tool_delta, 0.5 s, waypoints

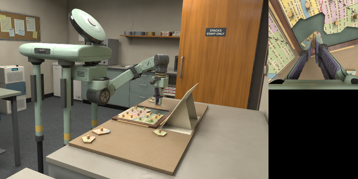R 160 317 1244, 1 100 0, -74 0 68, 8. Base. Camera 403, 1 20 98, 100 -4 0

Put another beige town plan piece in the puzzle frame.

R545506519500501540492 B500500500
